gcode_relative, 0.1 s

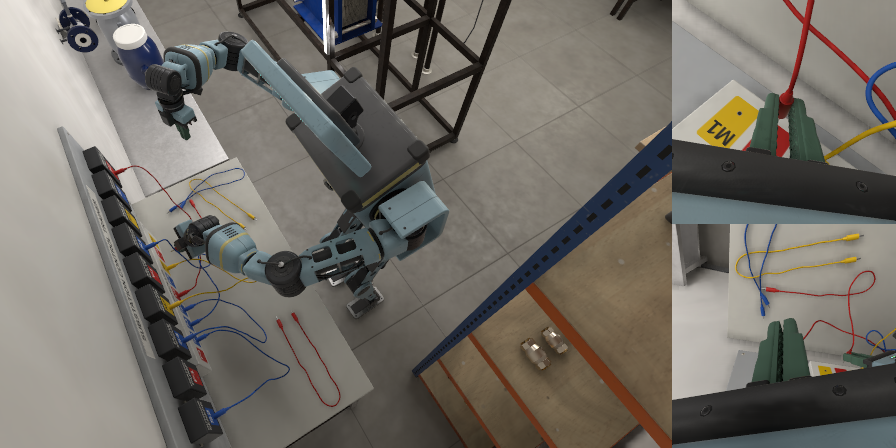R 430 -397 1140, 7 4 -100, -43 90 0, 2. L 613 -167 928, 50 -41 -77, -1 88 -47, 12. Base. Camera 452 580 2128, -24 -41 -88, -86 51 -1

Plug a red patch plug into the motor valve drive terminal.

T1 G91 G1 X0.0 Y0.0 Z0.0 A0.0 B0.0 C0.0 S6.1
T2 G91 G1 X3.6 Y2.5 Z3.0 A0.0 B0.0 C0.0 S0.0
